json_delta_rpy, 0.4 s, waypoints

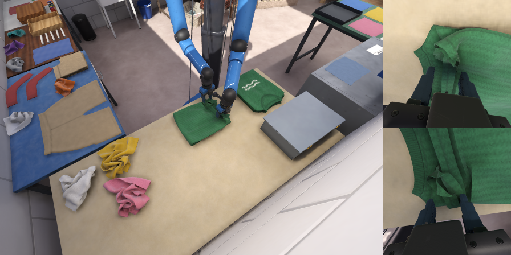R 357 80 851, 1 1 -100, 76 -64 0, 46. L 460 202 850, -12 -15 -98, 76 -65 0, 46. Base. Camera 1145 269 1792, -48 -20 -85, -30 95 -6

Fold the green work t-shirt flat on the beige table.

{"right": {"position": {"x": 11.0, "y": -8.1, "z": -3.3}, "rotation": {"roll": 9.5, "pitch": 8.1, "yaw": 1.1}}, "left": {"position": {"x": 7.9, "y": -5.6, "z": -0.4}, "rotation": {"roll": 4.9, "pitch": 11.4, "yaw": -2.1}}}
